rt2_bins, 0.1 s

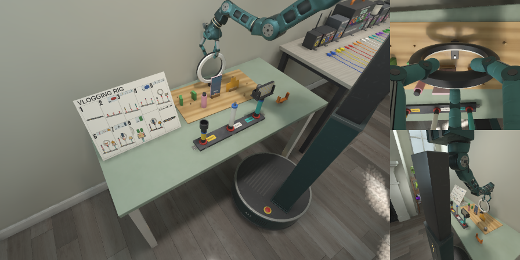R 626 10 230, 0 0 -100, -74 -68 0, 53, tips 0 -35 152, 30 17 152, -31 18 152. Base. Camera -92 871 846, 46 -47 -76, -71 -70 0

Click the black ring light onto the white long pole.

0 128 128 128 128 128 128 173 128 132 129 125 127 129 131 126 128 128 128 128
